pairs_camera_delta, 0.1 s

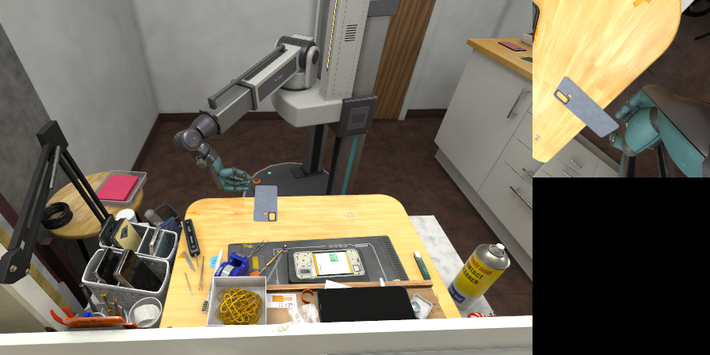R -66 18 992, 97 15 18, -23 80 56, 25, tips 15 27 122, 21 67 123, 4 68 123, -13 68 119, -27 70 108. Camera 683, 0 -76 -64

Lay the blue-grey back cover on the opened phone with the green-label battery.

position x=+14 y=+15 z=+12 rotation rx=+0.0 ry=+0.9 rz=+0.9 thumb thumb_x=+0 thumb_y=+0 thumb_z=+0 middle middle_x=+0 middle_y=+0 middle_z=+0 little little_x=+0 little_y=-1 little_z=+0
